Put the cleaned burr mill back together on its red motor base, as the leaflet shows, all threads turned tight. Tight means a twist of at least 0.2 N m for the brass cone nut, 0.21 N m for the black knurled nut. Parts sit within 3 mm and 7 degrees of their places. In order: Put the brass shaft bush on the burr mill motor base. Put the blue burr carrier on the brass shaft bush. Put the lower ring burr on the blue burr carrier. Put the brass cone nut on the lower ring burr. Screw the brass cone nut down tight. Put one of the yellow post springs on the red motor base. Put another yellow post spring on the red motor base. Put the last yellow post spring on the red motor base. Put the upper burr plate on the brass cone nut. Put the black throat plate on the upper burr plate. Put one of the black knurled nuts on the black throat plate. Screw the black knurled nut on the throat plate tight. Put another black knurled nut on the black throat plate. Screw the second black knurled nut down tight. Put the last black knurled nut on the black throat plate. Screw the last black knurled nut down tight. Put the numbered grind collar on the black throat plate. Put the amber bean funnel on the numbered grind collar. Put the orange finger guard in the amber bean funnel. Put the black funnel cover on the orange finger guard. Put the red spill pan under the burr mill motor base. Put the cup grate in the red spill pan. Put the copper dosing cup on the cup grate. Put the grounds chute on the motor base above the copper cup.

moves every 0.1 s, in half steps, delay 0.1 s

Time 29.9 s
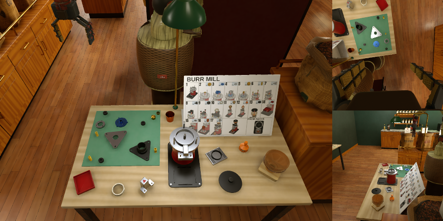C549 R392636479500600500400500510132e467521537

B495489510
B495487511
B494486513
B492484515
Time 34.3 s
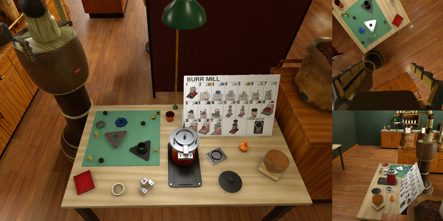C549 R345636428500600500451500413132e322521520

B480452543
B481453543
B481454542
B481455541
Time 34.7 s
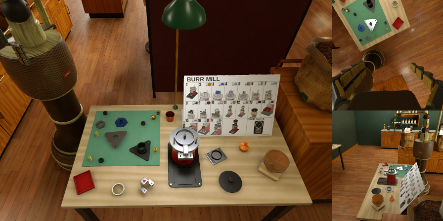C549 R344636421500600500461500408132e310521508

B482457540
B483458538
B483459537
B483460536
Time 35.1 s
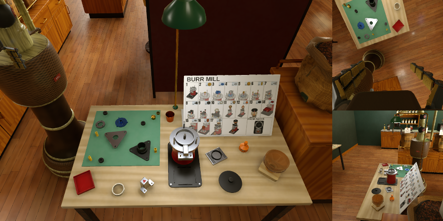C549 R344636413500600500474500403132e300521496

B484462535
B485464533
B485465532
B485466531
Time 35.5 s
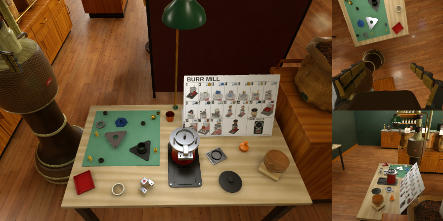C549 R345636406500600500484500401132e292521484

B486468529
B488470527
B488472526
B489474524
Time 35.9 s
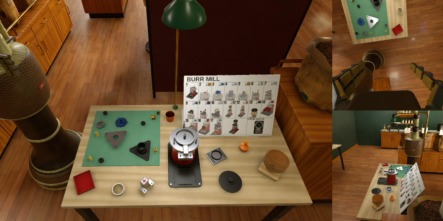C549 R346636401500600500493500400132e287521474

B489476522
B490478520
B491480519
B492481517
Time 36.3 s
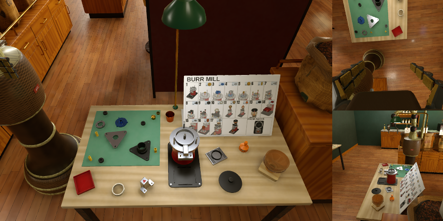C549 R348636397500600500499500400132e283521466

B493483515
B494486513
B494488511
B495490510
